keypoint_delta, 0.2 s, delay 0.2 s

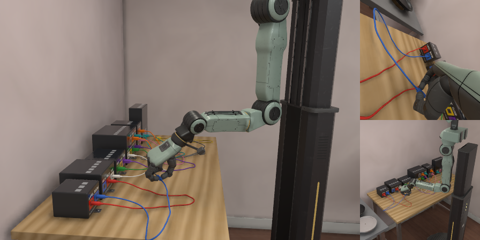R -75 463 1105, -12 94 31, -91 2 -42, 0, tips 22 42 129, 24 68 131, 8 54 76, -14 51 68. Base. Camera 525, 0 20 98, 100 -1 0

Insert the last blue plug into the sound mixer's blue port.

R479496489490499503497502493t502513493i503488493m500500500r500500500 B500500500
